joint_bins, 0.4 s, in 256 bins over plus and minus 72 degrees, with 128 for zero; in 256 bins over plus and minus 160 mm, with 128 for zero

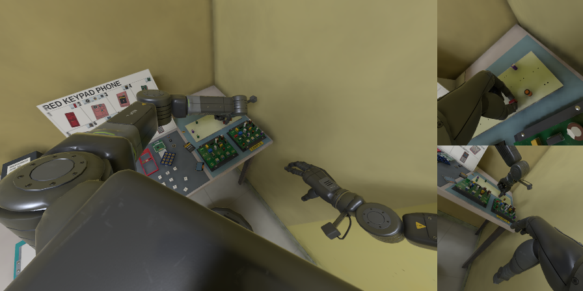R joints -66 131 17 134 -42 -33 127, 330 -148 905, 19 23 -95, 63 72 30, 96, tips 15 -12 123, 21 106 124, 4 106 125, -13 107 122, -28 104 102. L joints 65 29 -87 77 36 -90 114, 551 233 826, 0 0 -100, -50 -87 0, 0, tips 15 -37 125, 16 -58 125, 7 -43 74, -10 -40 66, -21 -39 59. Torso joints 347. Base. Head 26 57. Camera 59 30 1425, 48 24 -85, 44 -90 -1

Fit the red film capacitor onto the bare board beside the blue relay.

128 128 128 128 128 128 128 255 128 128 128 128 128 128 128 128 128 128 128 128 128 128 128 130 130 130 132 129 124 127 0 129 122 126 129 133 126 128 128 125 128 128 125 128 128 125 128 128 128 128 128 128
